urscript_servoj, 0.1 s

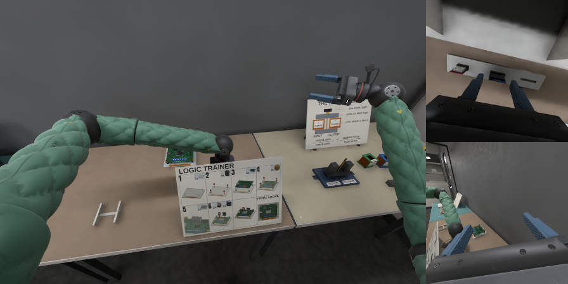R joints 26 42 1 105 -71 63 -57, 793 -370 477, 46 89 -7, 87 -43 23, 110. L joints 77 26 -105 103 -107 73 -89, 675 -21 58, 0 0 -100, -17 98 0, 58. Torso joints 801. Base. Camera 148 -1 766, 74 3 -68, 4 -100 0
servoj([0.4614, 0.7397, 0.0222, 1.8395, -1.2396, 1.0966, -0.9958]) # right
rq_move(0) # right
servoj([1.3452, 0.4486, -1.8337, 1.7939, -1.8656, 1.2703, -1.5493]) # left
rq_move(121) # left
set_torso([0.801])
set_base([0.000, 0.000, 0.0000])

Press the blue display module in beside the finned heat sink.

servoj([1.3320, 0.4449, -1.8405, 1.7821, -1.8800, 1.2579, -1.5513]) # left
set_base([0.000, 0.000, 0.0001])
